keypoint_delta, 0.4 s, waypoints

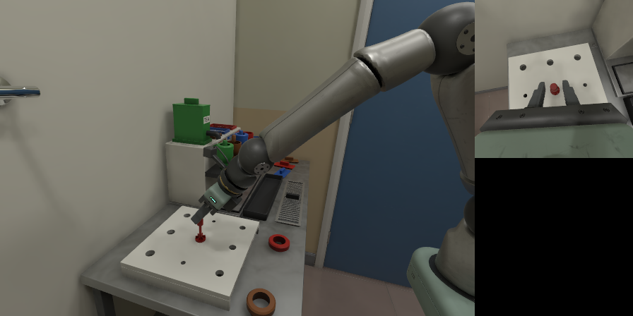R -80 319 505, -56 79 25, 40 0 92, 35. Base. Camera 437, 1 31 95, 100 -3 0

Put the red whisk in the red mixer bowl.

R498515501500500500500500500 B500500500
